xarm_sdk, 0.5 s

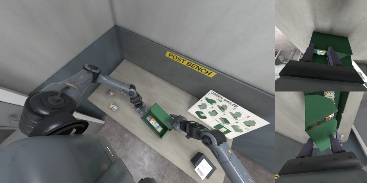R 435 -44 232, -4 57 -82, -100 -6 0, 56. L 344 129 90, 2 -51 -86, 100 3 1, 45. Base. Camera 199 45 944, 26 30 -92, 76 -65 0
right.set_servo_cartesian([435.5, -43.8, 231.6, 179.8, 34.7, -86.8])
right.set_gripper_position(503)
left.set_servo_cartesian([343.7, 128.7, 90.1, 179.6, 30.8, 91.7])
left.set_gripper_position(410)
base.move(0.0, 0.0, 0.0)

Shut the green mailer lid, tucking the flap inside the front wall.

right.set_servo_cartesian([392.0, -46.9, 194.3, 179.9, 34.6, -86.8])
left.set_servo_cartesian([340.7, 129.8, 83.8, 180.2, 30.0, 92.1])
left.set_gripper_position(412)
base.move(0.1, 0.0, 0.0)
